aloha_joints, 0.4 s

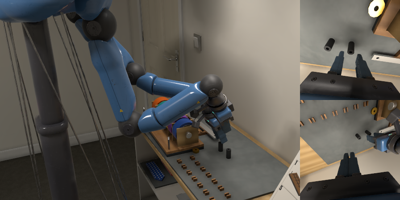R joints 31 6 118 26 -109 -16, 477 -349 209, 40 24 -89, 1 96 26, 5. L joints -45 37 48 -14 -70 47, 553 -183 72, 34 -1 -94, 3 100 0, 34. Torso joints 801. Base. Camera -152 -1403 814, 29 88 -37, 94 -33 -7
[-0.785, 0.645, 0.835, -0.251, -1.228, 0.813, 0.37, 0.544, 0.112, 2.055, 0.446, -1.897, -0.274, 0.05, 0.801, 0.000, 0.000, 0.000]

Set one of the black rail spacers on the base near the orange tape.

[-0.784, 0.670, 0.701, -0.262, -1.121, 0.842, 0.37, 0.544, 0.111, 2.057, 0.446, -1.897, -0.274, 0.08, 0.801, 0.000, 0.000, 0.000]
